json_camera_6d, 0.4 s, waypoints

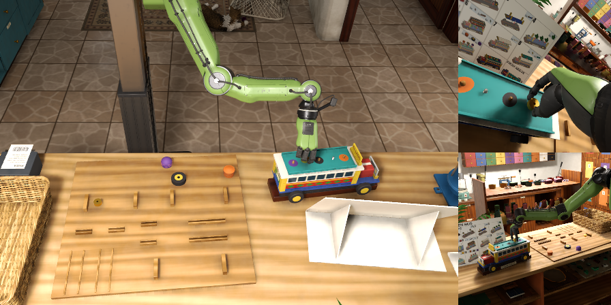R 249 17 1405, -5 66 75, -6 74 -67, 3, tips 3 34 125, 27 58 125, 6 45 69, -10 42 61. Base. Camera 1172, 4 -70 -72
{"arm": {"position": [0.249, 0.017, 1.405], "rotation": [0.997, 0.076, -0.003, -0.059, 0.744, -0.665], "gripper": 0.003, "thumb": [0.003, 0.034, 0.125], "index": [0.027, 0.058, 0.125], "middle": [0.006, 0.045, 0.069], "ring": [-0.010, 0.042, 0.061]}, "base": [0.000, 0.000, 0.000]}

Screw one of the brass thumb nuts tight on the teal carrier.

{"arm": {"position": [0.250, 0.017, 1.405], "rotation": [0.997, 0.077, -0.002, -0.059, 0.744, -0.666], "gripper": 0.000, "thumb": [0.018, 0.043, 0.121], "index": [0.018, 0.051, 0.122], "middle": [0.006, 0.045, 0.069], "ring": [-0.010, 0.042, 0.061]}, "base": [0.000, 0.000, 0.000]}
